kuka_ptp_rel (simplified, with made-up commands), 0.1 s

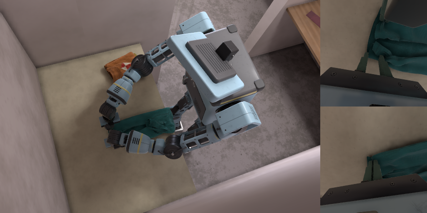R joints 67 2 -70 44 61 -73 -52, 545 -32 22, 1 15 -99, -100 0 -1, 2. L joints 59 2 -46 49 40 -85 -58, 549 74 33, 0 -10 -99, -100 -1 0, 30. Torso joints 511. Base. Camera 590 474 1670, -21 -31 -93, -94 32 11

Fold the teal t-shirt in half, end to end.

R: GRIP(0.6)
L: PTP_REL {A1 0.33, A2 0.17, A3 -0.27, A4 0.27, A5 -0.34, A6 -0.74, A7 0.24}
L: GRIP(32.9)
